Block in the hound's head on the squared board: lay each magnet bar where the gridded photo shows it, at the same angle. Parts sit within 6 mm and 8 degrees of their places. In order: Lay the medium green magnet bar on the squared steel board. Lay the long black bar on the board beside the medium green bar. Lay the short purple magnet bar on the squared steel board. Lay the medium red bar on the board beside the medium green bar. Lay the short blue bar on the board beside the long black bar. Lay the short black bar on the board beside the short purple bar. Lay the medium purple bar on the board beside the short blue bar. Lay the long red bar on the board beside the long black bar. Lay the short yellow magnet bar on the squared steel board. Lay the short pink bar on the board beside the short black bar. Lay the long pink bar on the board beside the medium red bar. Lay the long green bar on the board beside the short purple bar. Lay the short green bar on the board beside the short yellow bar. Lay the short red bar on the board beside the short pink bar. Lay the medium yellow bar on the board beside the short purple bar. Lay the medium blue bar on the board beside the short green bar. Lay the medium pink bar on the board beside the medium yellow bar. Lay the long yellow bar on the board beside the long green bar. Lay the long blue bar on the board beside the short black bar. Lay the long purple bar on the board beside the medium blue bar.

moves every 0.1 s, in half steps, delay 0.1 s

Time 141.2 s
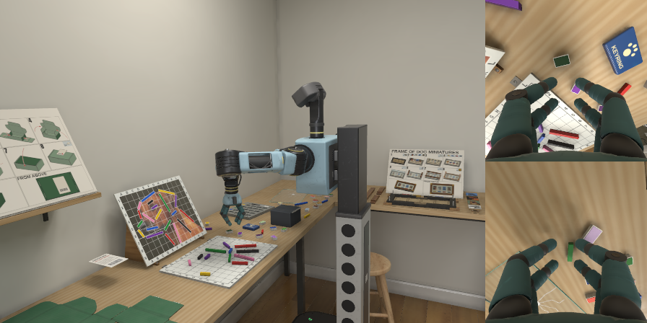C508 R624636835500600500556500417025t519479631i519521631m481520631r481480631e641554765 L486628652500600499596501527025t518521631i519479631m481479631r481521631e484550579

L645522509501556497500e482508560
L629530499501546497500e485514561
L593538495501532497500e489520550
L559540493501518497500e492524537
L529530495e496516520
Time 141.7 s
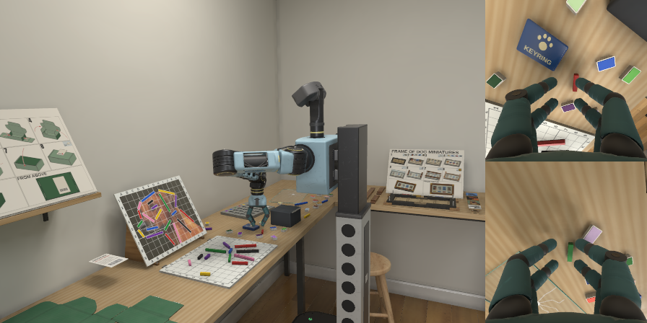C508 R624636835500600500556500417025t519479631i519521631m481520631r481480631e641553765 L514633656499600499599501489025t518521631i519479631m481479631r481521631e480552592

hold
hold
hold
hold
R496490491494502510500
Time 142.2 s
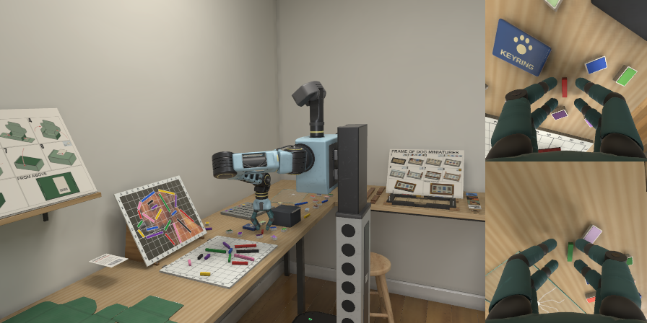C508 R624636835500600500556500417025t519479631i519521631m481520631r481480631e641553765 L517636655500600499599500486025t518521631i519479631m481479631r481521631e480554595

R490482485487504520500
R484482477479508530500
R482486473476508536500
R484496477478508533500 L501500497
R488500484487504524500
